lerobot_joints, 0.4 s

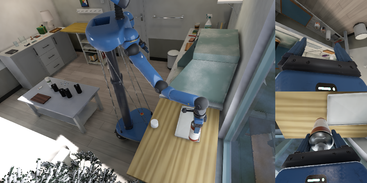R joints 58 52 56 0 -109 -38, 411 -747 1114, 0 1 -100, 34 94 1, 67. L joints 76 1 120 35 -108 -61, 287 536 1053, 57 0 -82, 0 100 0, 94. Torso joints 801. Base. Camera 66 -1307 1993, 0 75 -66, 99 -11 -12
{"right_j1.pos": 57.8, "right_j2.pos": 52.3, "right_j3.pos": 56.4, "right_j4.pos": 0.2, "right_j5.pos": -108.7, "right_j6.pos": -37.6, "right_grip.pos": 72, "left_j1.pos": 75.9, "left_j2.pos": 1.1, "left_j3.pos": 119.7, "left_j4.pos": 35.3, "left_j5.pos": -107.8, "left_j6.pos": -60.9, "left_grip.pos": 100, "t1.pos": 801.4, "forward.pos": 0.0, "left.pos": 0.0, "turn_left.pos": 0.0}

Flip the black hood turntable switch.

{"right_j1.pos": 57.9, "right_j2.pos": 52.6, "right_j3.pos": 56.0, "right_j4.pos": 0.2, "right_j5.pos": -108.6, "right_j6.pos": -37.7, "right_grip.pos": 61, "left_j1.pos": 76.0, "left_j2.pos": 0.9, "left_j3.pos": 120.2, "left_j4.pos": 35.4, "left_j5.pos": -108.0, "left_j6.pos": -60.9, "left_grip.pos": 100, "t1.pos": 801.5, "forward.pos": 0.7, "left.pos": 1.7, "turn_left.pos": 0.1}
